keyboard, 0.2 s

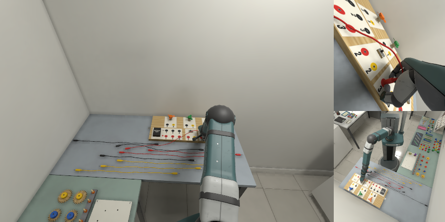R 259 848 743, 25 96 8, -9 -6 99, 10, tips 18 29 106, 18 64 108, 6 44 75. Base. Camera 873, 0 63 77, 100 0 0

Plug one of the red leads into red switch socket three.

> a1 x1 middle 0 0 -2 B 0 0 -0.1
